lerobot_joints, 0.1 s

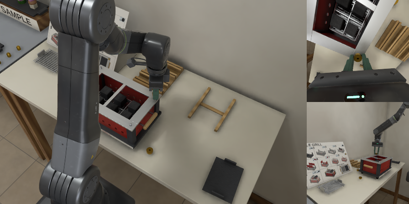R joints -11 33 95 0 51 70, 511 24 155, 1 0 -100, 85 52 0, 25. Torso joints 533. Base. Camera -95 -343 984, 53 33 -78, 55 -84 2
{"j1.pos": -11.4, "j2.pos": 32.9, "j3.pos": 95.3, "j4.pos": -0.3, "j5.pos": 51.4, "j6.pos": 70.2, "grip.pos": 23, "t1.pos": 532.6, "forward.pos": 0.0, "left.pos": 0.0, "turn_left.pos": 0.0}

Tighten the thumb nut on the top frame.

{"j1.pos": -11.4, "j2.pos": 33.0, "j3.pos": 95.3, "j4.pos": 0.0, "j5.pos": 51.5, "j6.pos": 96.4, "grip.pos": 0, "t1.pos": 532.6, "forward.pos": 0.0, "left.pos": 0.2, "turn_left.pos": 0.0}
